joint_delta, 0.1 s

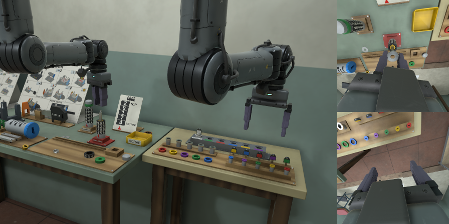R joints -4 -2 16 103 -2 -99 -14, 394 -345 993, 0 0 -100, 0 -100 0, 94. L joints -3 -3 11 99 -9 -93 -15, 419 286 972, 4 -3 -100, -22 -97 2, 30. Torso joints 677. Base. Camera -416 -399 1244, 87 40 -27, 43 -90 5

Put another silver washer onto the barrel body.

L499503499477501526501471 B500500500
